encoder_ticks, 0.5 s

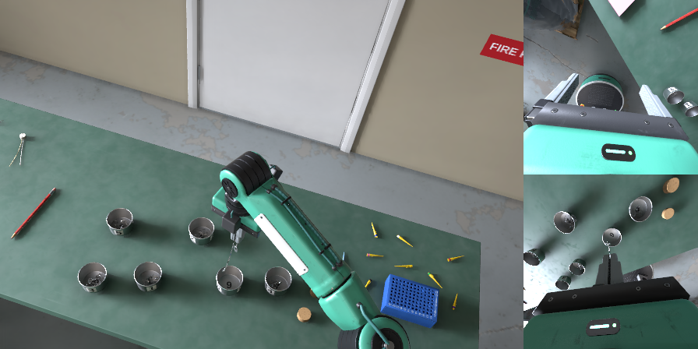R joints 101 89 -80 105 96 -110 -101, 439 -564 217, 1 0 -100, -87 -49 -1, 2. L joints 93 12 -77 72 88 -104 61, 665 8 192, 0 0 -100, 2 -100 0, 110. Torso joints 529. Camera -33 -263 1138, 51 -36 -78, -47 -88 10
3195,3058,1141,3248,3141,801,894,2,3105,2182,1175,2867,3053,869,2748,110,529

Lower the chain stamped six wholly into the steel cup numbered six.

3195,3058,1141,3248,3141,801,894,0,3105,2182,1175,2867,3053,869,2748,110,529
